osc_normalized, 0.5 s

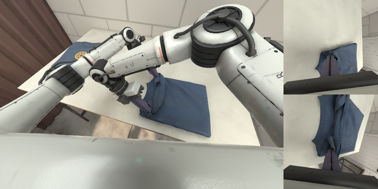R 323 -16 51, -15 -62 -77, -16 -75 64, 3. L 545 -65 51, -15 -62 -77, -17 -76 63, 4. Base. Head 3 57. Camera 140 4 468, 54 3 -84, 5 -100 0

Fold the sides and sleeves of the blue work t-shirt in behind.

[-0.003, 0.004, -0.029, -0.014, -0.001, -0.002, 0.93, -0.001, 0.005, -0.030, -0.022, -0.002, -0.002, 1.00, 0.000, 0.000, 0.000, 0.000, 0.000]
